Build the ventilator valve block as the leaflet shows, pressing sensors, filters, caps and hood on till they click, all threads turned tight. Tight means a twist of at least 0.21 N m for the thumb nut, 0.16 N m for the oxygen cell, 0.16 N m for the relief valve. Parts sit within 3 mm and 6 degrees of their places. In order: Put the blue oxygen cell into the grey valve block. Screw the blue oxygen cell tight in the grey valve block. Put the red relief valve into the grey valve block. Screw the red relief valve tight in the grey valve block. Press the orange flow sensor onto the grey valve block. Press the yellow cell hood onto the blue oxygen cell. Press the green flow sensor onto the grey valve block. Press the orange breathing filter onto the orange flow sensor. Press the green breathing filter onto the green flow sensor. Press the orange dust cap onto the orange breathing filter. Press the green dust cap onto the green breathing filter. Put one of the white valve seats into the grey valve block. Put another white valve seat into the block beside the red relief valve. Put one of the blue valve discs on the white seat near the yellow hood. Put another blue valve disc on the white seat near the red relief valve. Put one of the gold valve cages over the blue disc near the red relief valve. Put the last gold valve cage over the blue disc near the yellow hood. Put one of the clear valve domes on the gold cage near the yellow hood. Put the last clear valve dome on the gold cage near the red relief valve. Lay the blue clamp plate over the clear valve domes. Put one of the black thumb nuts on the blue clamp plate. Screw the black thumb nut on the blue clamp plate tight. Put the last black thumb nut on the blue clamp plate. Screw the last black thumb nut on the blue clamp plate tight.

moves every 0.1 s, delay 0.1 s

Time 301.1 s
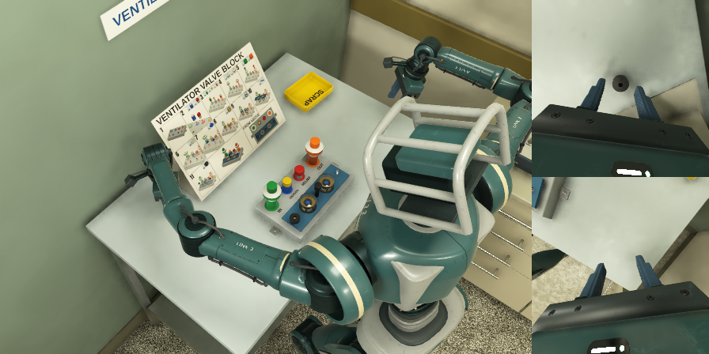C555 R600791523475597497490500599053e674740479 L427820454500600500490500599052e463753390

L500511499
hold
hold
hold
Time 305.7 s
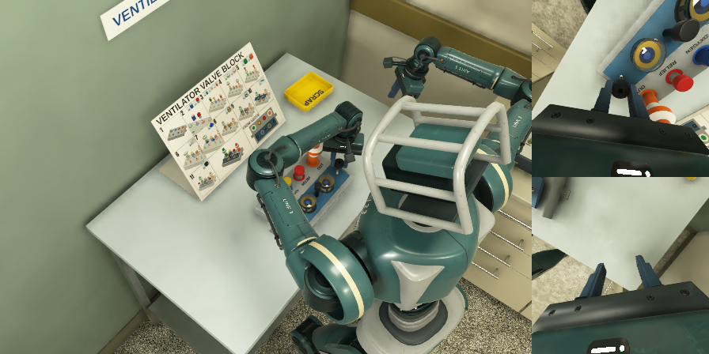C555 R600791523475597497490500599053e674739479 L554805475500600500401500516027e500742425

hold
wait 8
L500501500
L499503500500500501500
L499505500
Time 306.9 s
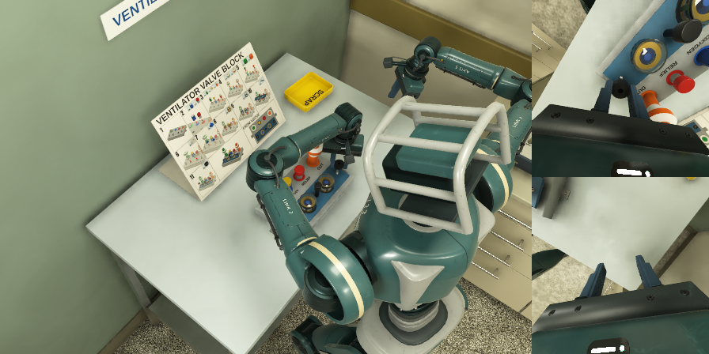C555 R600791523475597497490500599053e674739479 L554805475500600500401500516027e500742425

L500505500
L500505499
L500505499
L500505500
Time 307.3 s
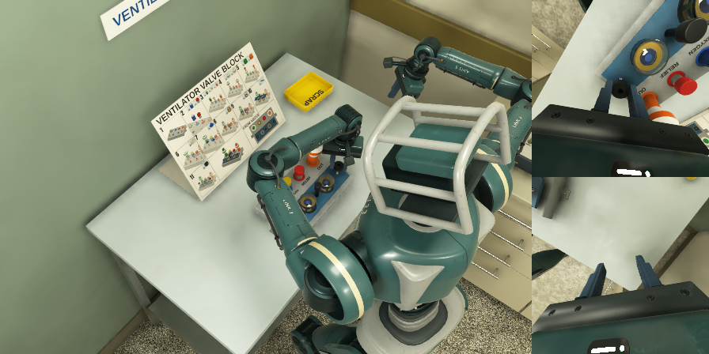C555 R600791523475597497490500599053e674739479 L554807475500600500401500516027e500743425

L500505501
L500505500
L500505500
L500506500
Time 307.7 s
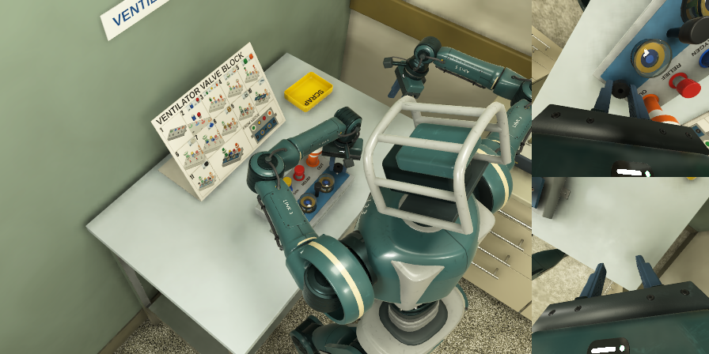C555 R600791523475597497490500599053e674739479 L554809475499600500401499516027e500744425

L500506500
L500505500
L500505500
L500504500
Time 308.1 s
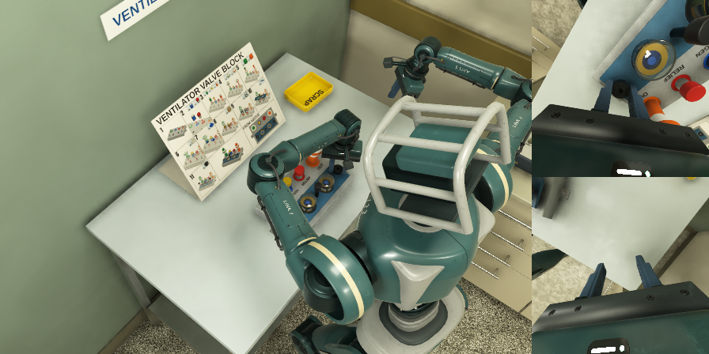C555 R600791523475597497490500599053e674739479 L554812475500600500401500516027e501745425

hold
hold
L500503500500522500500
L500503500500545500500
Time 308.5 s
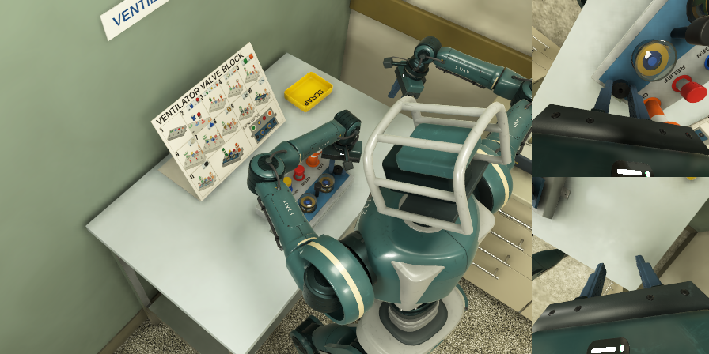C555 R600791523475597497490500599053e674739479 L554812475500600500404500526027e501746425

L500503500500556500500
L500503500500557501500
L500503500500557501500
L499503500500557500500
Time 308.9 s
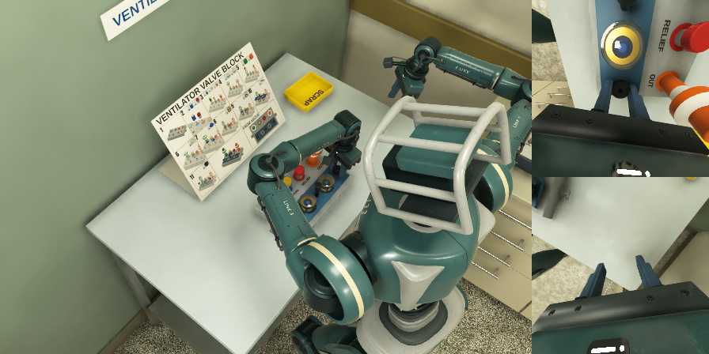C555 R600791523475597497490500599053e674739479 L554812475499600500460500592027e501745425

L499502500500557500500
L499502500500558500500
L500502501500558501500
L499502501500557501500
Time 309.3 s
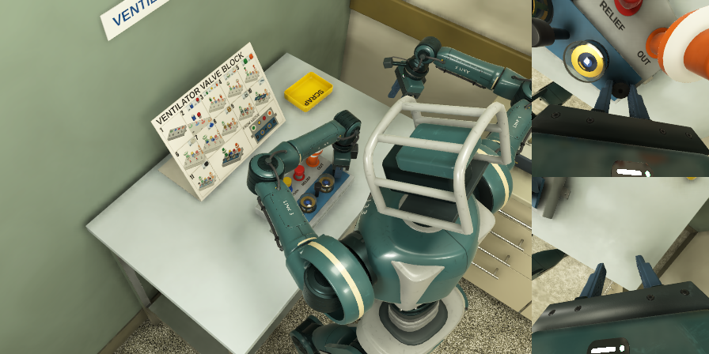C555 R600791523475597497490500599053e674739479 L554812475500600500530500595027e500745425

L499502501500557500500
L499502501500557500500
L500502501500557501500
L500502501500557501500
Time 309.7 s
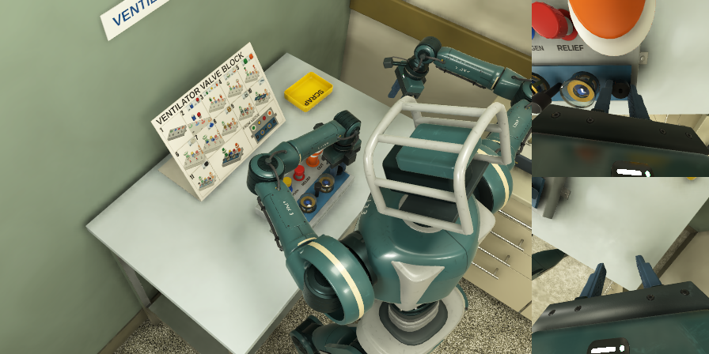C555 R600791523475597497490500599053e674739479 L554812475500600500594500535027e500745425

L500502501500558501500
L500502501500558501500
L500502501500557501500
L500502501500553501510
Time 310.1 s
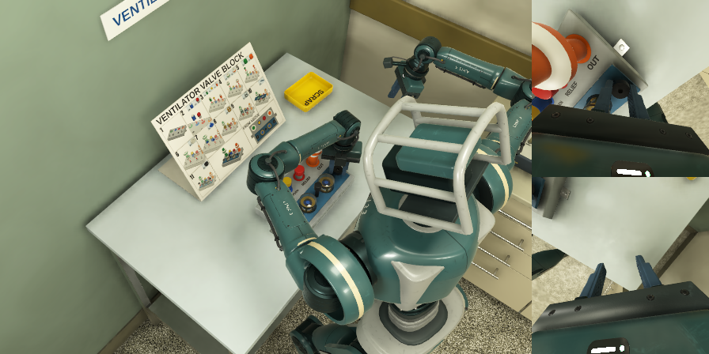C555 R600791523475597497490500599053e674739479 L554812475500600500594500465027e500745425

L500502501500535500500
hold
hold
hold
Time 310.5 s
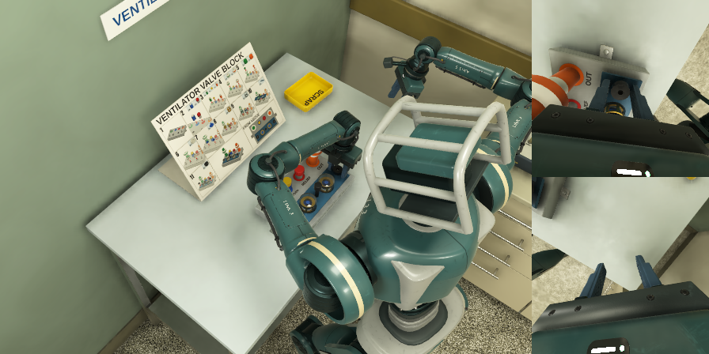C555 R600791523475597497490500599053e674739479 L554812475500600500579500438037e500746425

L501500501
L501500501500497501500
L500500501500479500500
L499500500500458500500
L500500500500448500500
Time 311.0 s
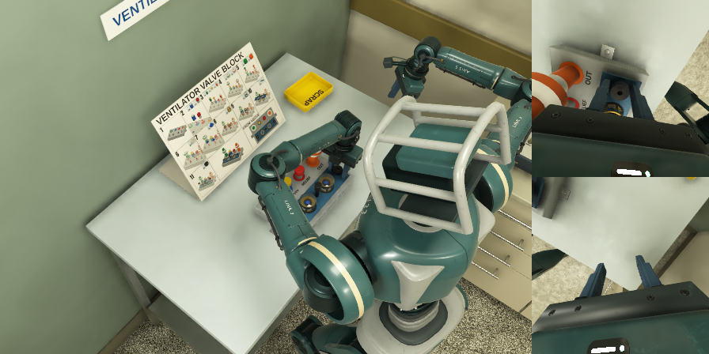C555 R600791523475597497490500599053e674739479 L554812475500600500593500464037e501746425

L500500500500446500500
L500500500501446500500
L500500500501446500500
L500500500500445500500
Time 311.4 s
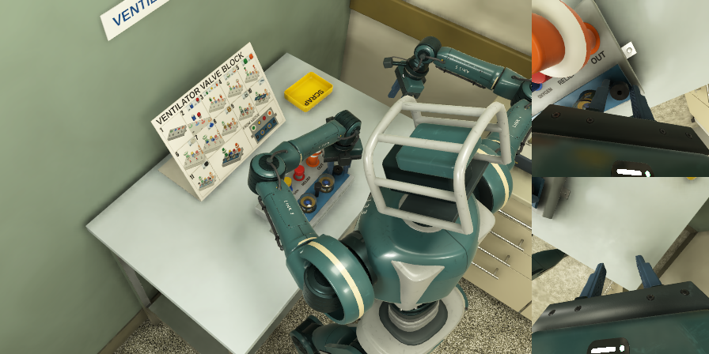C555 R600791523475597497490500599053e674739479 L554812475499600500595501530037e501746425

L500500500500445499500
L500500500500446499500
L500500500500446500500
L500500500500446500500
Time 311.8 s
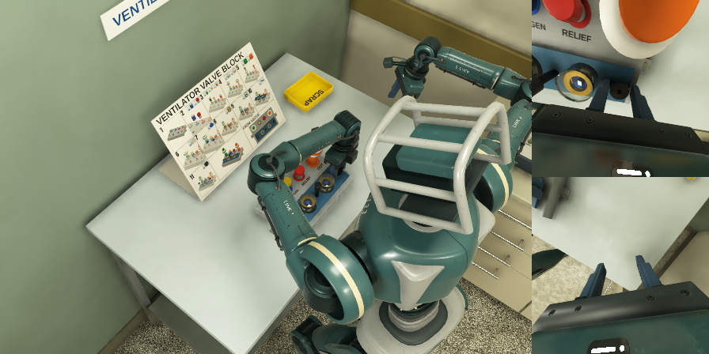C555 R600791523475597497490500599053e674739479 L554812475500600500546500589037e501746425

L500500500500445500500
L500500500500446500500
L500500500500446500500
L500500500501446500500
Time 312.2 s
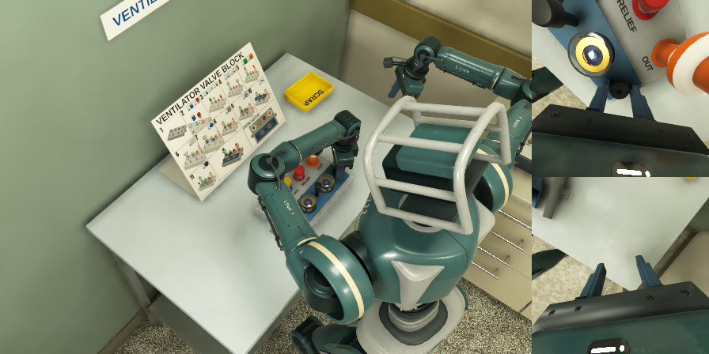C555 R600791523475597497490500599053e674739479 L554812475500600500462500592037e501746425

L500500500501446500500
L500500500500445500500
L500500500500445500500
L500500500500446500500
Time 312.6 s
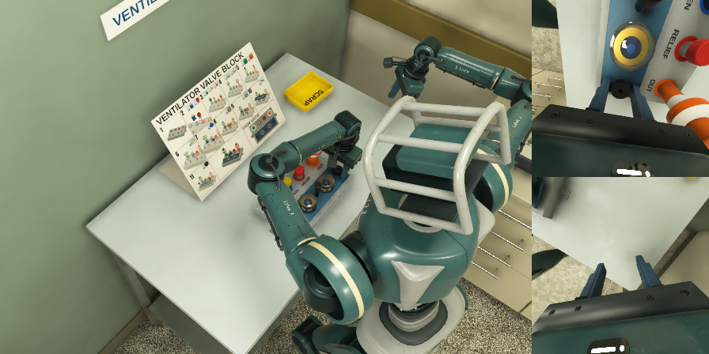C555 R600791523475597497490500599053e674739479 L554812475499600500412500547037e501746425

L500500500500446500500
L500500500500446500500
L500500500500446500500
L500500500501446500500
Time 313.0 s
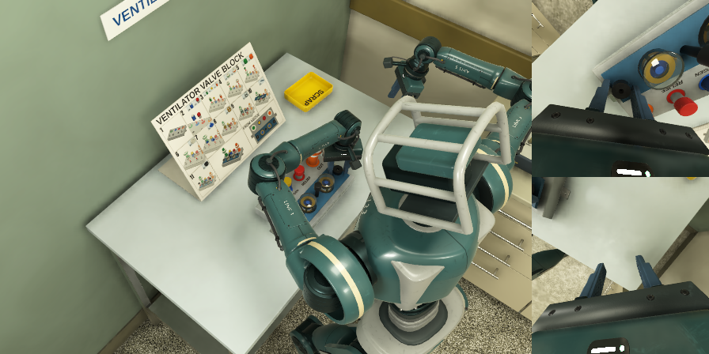C555 R600791523475597497490500599053e674739479 L554812475499600500404499472037e501746425

L500500500501446500500
L499500500500445500500
L500500500500445499500
L500500500500446499500
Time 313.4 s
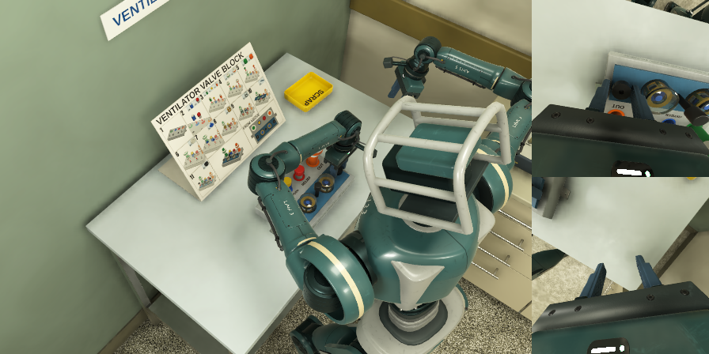C555 R600791523475597497490500599053e674739479 L554812475499600500451500413037e501746425

L500500500500446500500e500496500
L500500500500446500500
L500500500500449500500
L500500500500466500500
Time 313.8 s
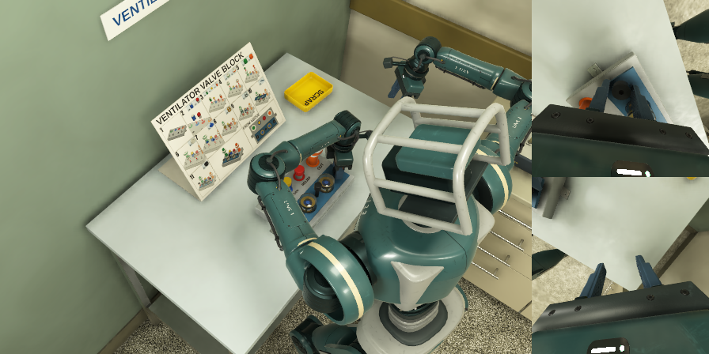C555 R600791523475597497490500599053e674740479 L554812475499600500526500403037e501745425

hold
L501500500500498500500
L501500500500500500485
hold
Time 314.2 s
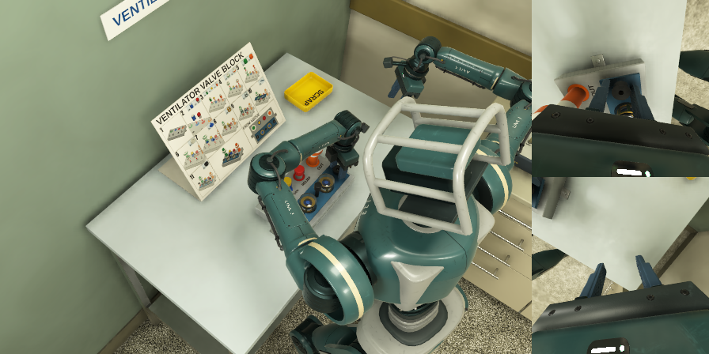C555 R600791523475597497490500599053e674740479 L554812475499600500545500411037e501745425

hold
hold
hold
hold
L499500500500522500500
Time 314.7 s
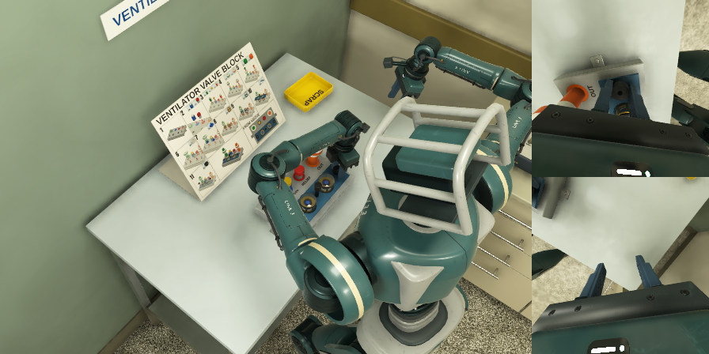C555 R600791523475597497490500599053e674740479 L554812475499600500545500411027e501745425

L499500500500544500500
L499500501500554500500
L499500501500554500500
L499500501500555500500
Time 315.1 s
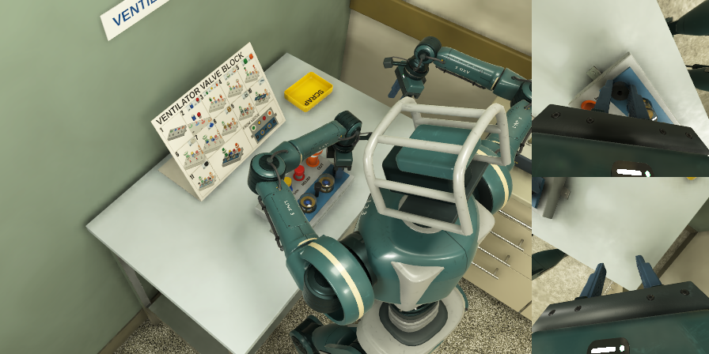C555 R600791523475597497490500599053e674740479 L554812475500600500479500402027e501745425

L499500502500555500500
L499500502500555500500
L499500502500555501500
L499500503500555501500
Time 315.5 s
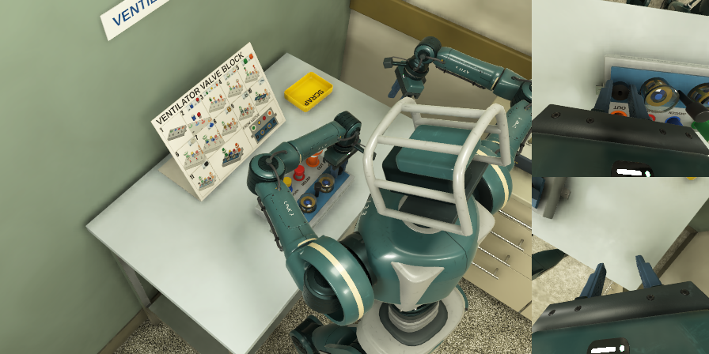C555 R600791523475597497490500599053e674740479 L554812474500600500411500454027e500746425

L499500503500555501500
L500500503500555500500
L500500503500555500500
L501500503500555500500
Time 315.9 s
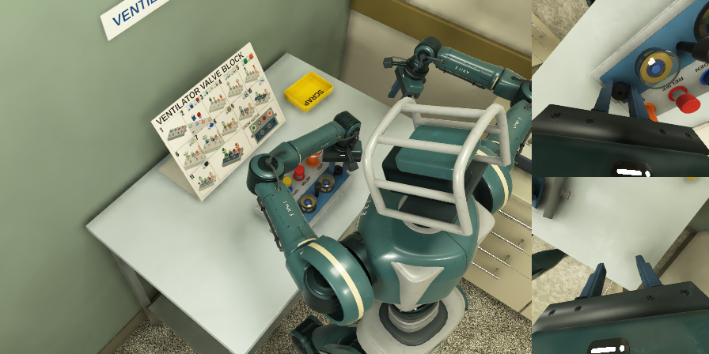C555 R599791523475597498490500599053e674740479 L554812474500600499404500529027e500746425

L501500503501555500500
L501500503501556500500
L502500503501555500500
L502500503501555500500
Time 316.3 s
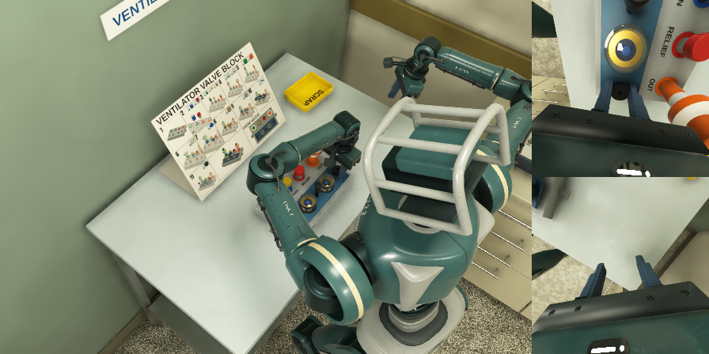C555 R599791523475597497490500599053e674740479 L553812475499600499444500583027e500746425

L502500503501555500500
L503500502500556500500
L503500502500556500500
L503500501500556500500
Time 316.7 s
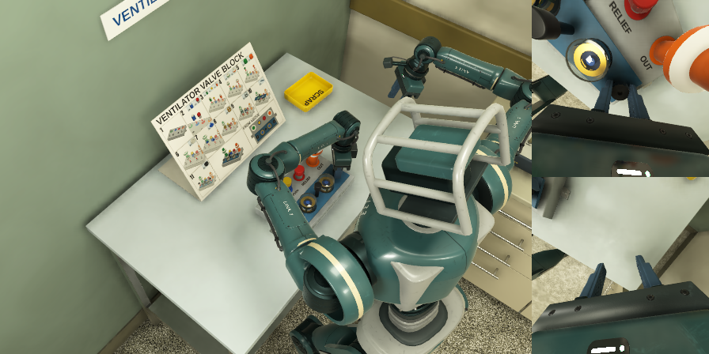C555 R599791523475597497490500599053e674740479 L553813475499600500528501596027e501746425

L503499501500555500500
L503499501500555500500
L502499500500555500500
L502499500500555500500
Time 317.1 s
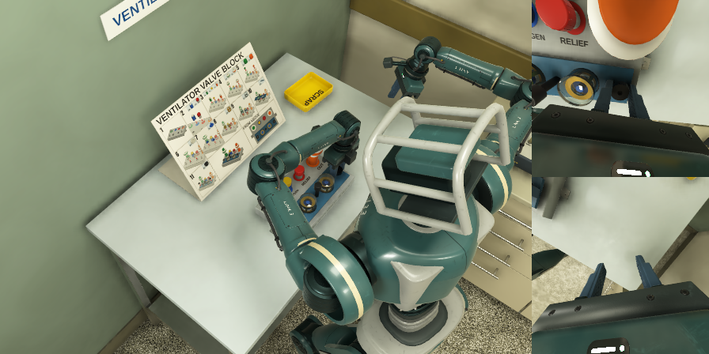C555 R600791523475597497490500599053e674740479 L554813475499600500582501557027e501746425

L502499500500555500500
L502499500500555500500
L501499499500554500500
L501499499500555500500
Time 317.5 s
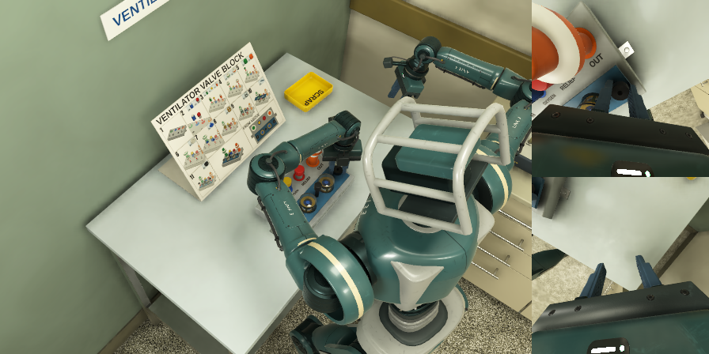C555 R600791523475597497490500599053e674740479 L554813475500600500598500482027e501746425

L500499499499551500510
L500499499500533501500
L500500500500513501500
hold
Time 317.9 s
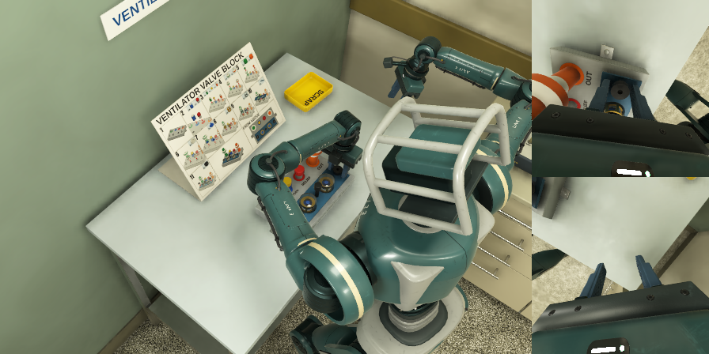C555 R600791523475597497490500599053e674740479 L554812475499600500578501438037e501746425

L500500500500496500500
L500500500500478500500
L499500500500458499500
L500500500500448499500
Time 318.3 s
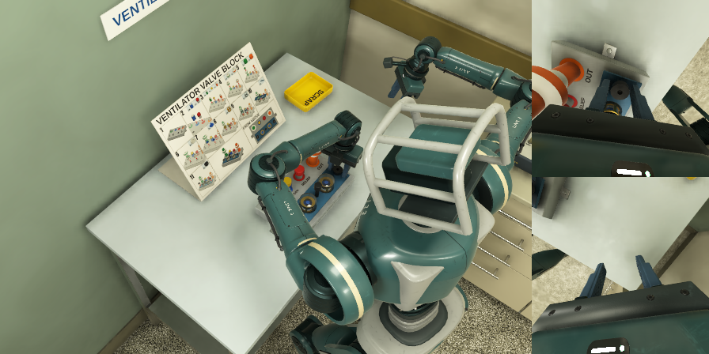C555 R600791523475597497490500599053e674740479 L554812475499600500593501464037e501746425

L500500500500446500500
L500500500500446500500
L500500500500446500500
L500500500500446500500
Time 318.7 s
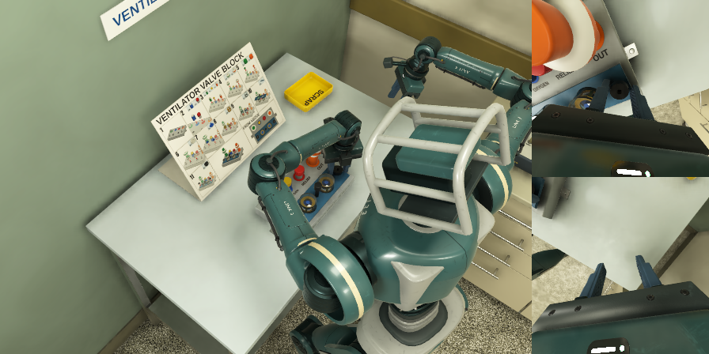C555 R600791523475597497490500599053e674740479 L554812475499600500588501548037e501746425

L500500500500445500500
L500500500501445500500
L500500500501446500500
L500500500500446499500
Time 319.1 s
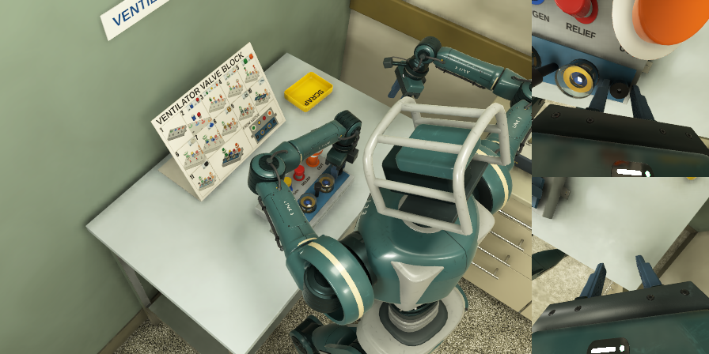C555 R600791523475597497490500599053e674740479 L554812475499600500529500596037e501746425

L500500500500446499500
L499500500500446500500
L500500500500445500500
L500500500500446500500
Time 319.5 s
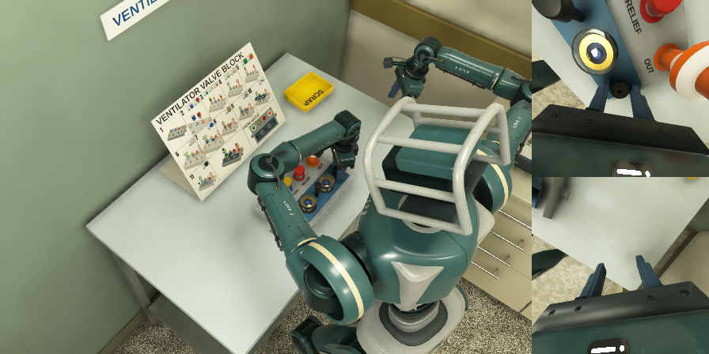C555 R600791523475597497490500599053e674740479 L554812475500600500453500588037e501746425

L500500500500446500500
L500500500500446500500
L500500500501445500500
L500500500501445500500
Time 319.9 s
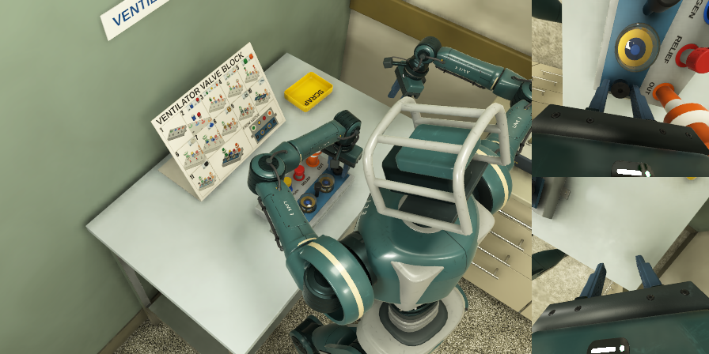C555 R600791523475597497490500599053e674740479 L554812475500600500408500540037e501746425

L500500500500445500500
L500500500500446500500
L500500500500446500500
L500500500500446500500
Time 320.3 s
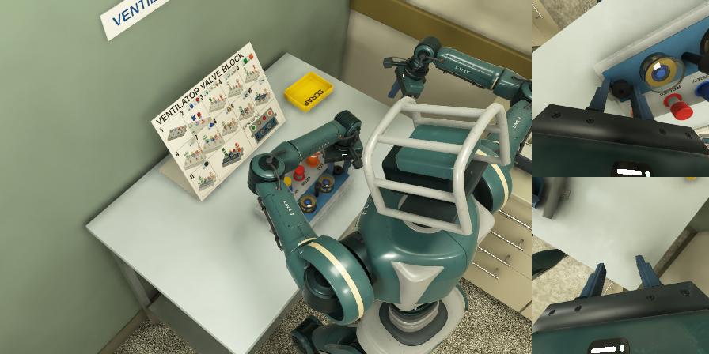C555 R600791523475597497490500599053e674740479 L554812475499600500407499463037e501746425

L500500500500446500500
L500500500500446500500
L500500500501446500500
L500500500501446500500
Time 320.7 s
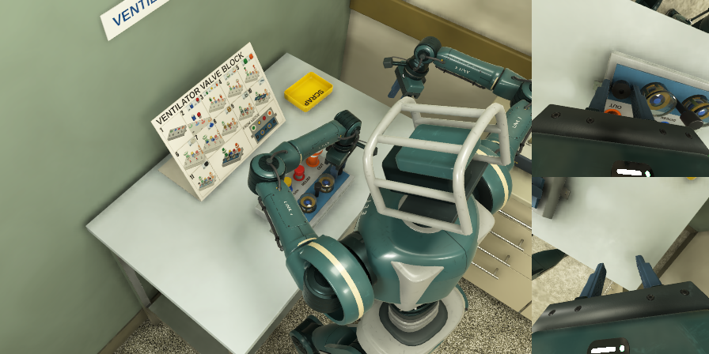C555 R600791523475597497490500599053e674740479 L554812475499600500459500409037e501746425

L500500500500445499500
L500500500500445499500
L500500500500449500500
L500500500500467500500
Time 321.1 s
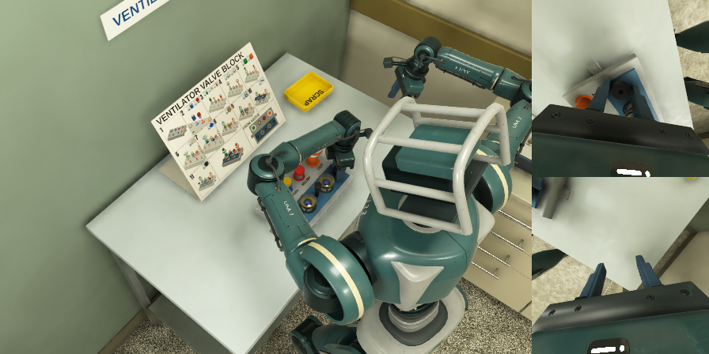C555 R600791523475597497490500599053e674740479 L554812475500600500534500406037e501746425

hold
L500500500500498500500
L500500500500500500485
hold
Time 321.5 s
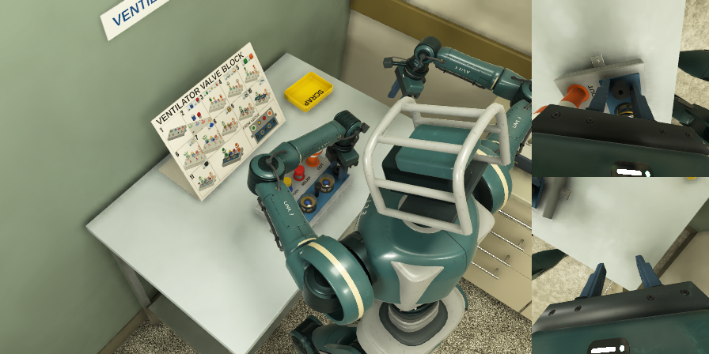C555 R600791523475597497490500599053e674740479 L554812475500600500545500411035e501746425

hold
hold
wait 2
L499500501500522500500
L499500501500543500500
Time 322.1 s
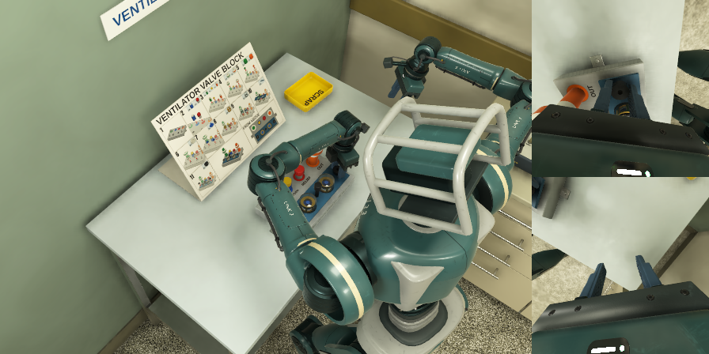C555 R600791523475597497490500599053e674740479 L554812475500600500542500409028e501746425

L499500501500553500500
L499500501500554501500
L499500501500555501500
L499500502500556500500
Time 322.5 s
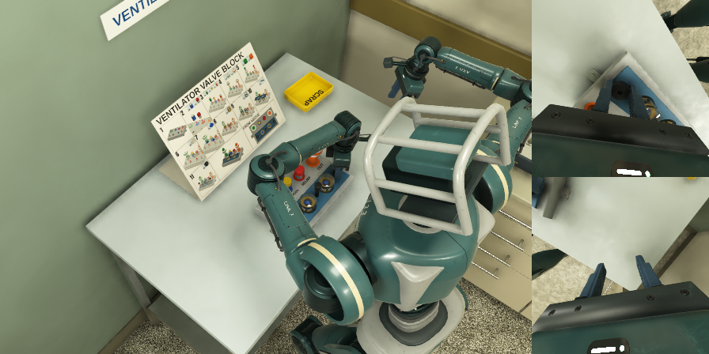C555 R600791523475597497490500599053e674740479 L554812475499600500470500405028e501746425

L499500502500555500500
L499500502500555500500
L500500502500556500500
L500500503501555500500
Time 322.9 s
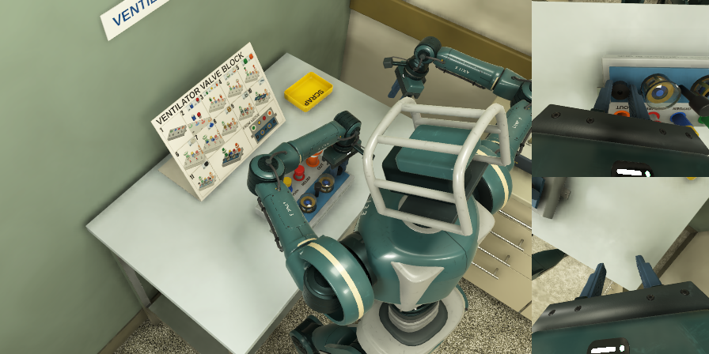C555 R600791523475597497490500599053e674740479 L554812475500600499407499463028e501746425

L500500502501555500500
L501500502501555500500
L501500501500556500500
L501500502500556500500
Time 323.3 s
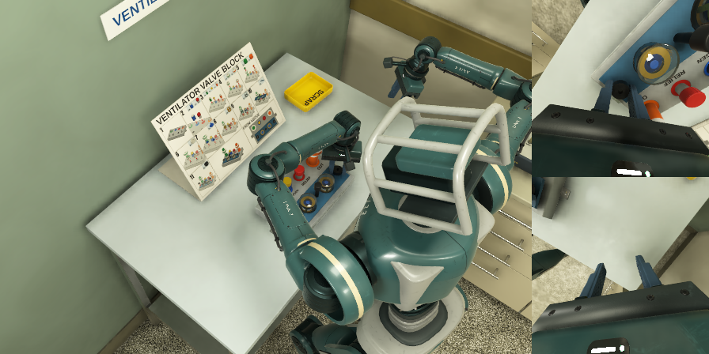C555 R600791523475597497490500599053e674740479 L554812475500600500408500539027e501746425

L501500501500555500500
L501500501500555500500
L501500501500555500500
L501500501500555500500
